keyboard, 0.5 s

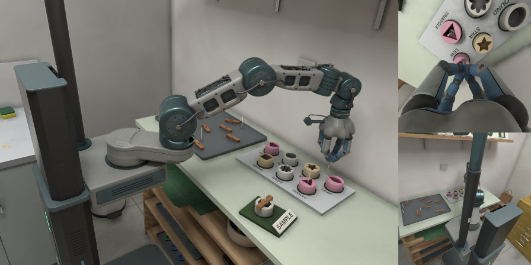R 478 577 938, 6 100 1, 78 -5 62, 0, tips 0 -9 157, 7 0 157, 0 7 158, -10 0 157. Base. Camera 713, 1 47 88, 100 -3 0

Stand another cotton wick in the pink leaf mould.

> d25 f10 s12
